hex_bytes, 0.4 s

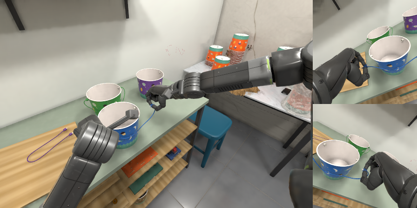R -16 400 503, -34 94 6, -63 -27 73, 0, tips 18 36 105, 19 56 107, 7 45 62, -10 43 56, -22 42 51. L -184 401 343, -4 94 34, 66 27 -70, 0, tips 18 -35 106, 19 -56 108, 7 -45 62, -11 -43 56, -22 -42 51. Base. Camera 567, 1 61 79, 100 -1 0

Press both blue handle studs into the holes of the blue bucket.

7EA94B8B39907F8857FF08008008008008008008008008008008008008008008007EF6CF8BD66A80B7A5FE9800800800800800800800800800800800800800800800800800800
